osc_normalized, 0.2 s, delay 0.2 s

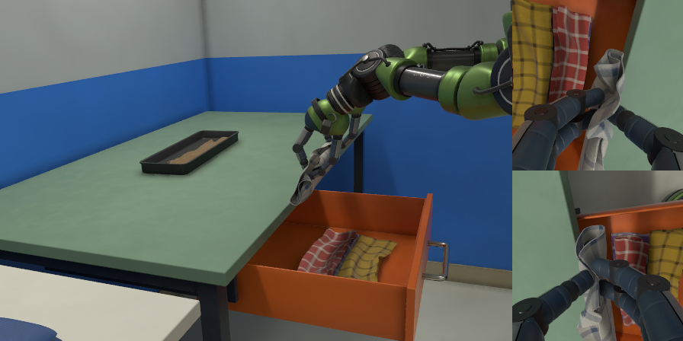R 407 -176 902, 27 3 -96, -96 7 -27, 0, tips 0 -12 145, 12 3 147, -12 4 146. L 403 55 901, 27 4 -96, 96 11 27, 0, tips 0 12 144, 12 -2 146, -12 -3 146. Base. Camera 136 1033 1204, 36 -89 -28, -93 -36 -5

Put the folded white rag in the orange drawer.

[-0.096, 0.095, -0.069, -0.005, -0.038, -0.032, 1.00, 0.000, 0.000, 0.000, 0.000, 0.000, 0.000, 0.000, 0.000, 0.000, -0.082, 0.093, -0.068, -0.018, -0.039, -0.025, 1.00, 0.000, 0.000, 0.000, 0.000, 0.000, 0.000, 0.000, 0.000, 0.000, 0.000, 0.000, 0.000]
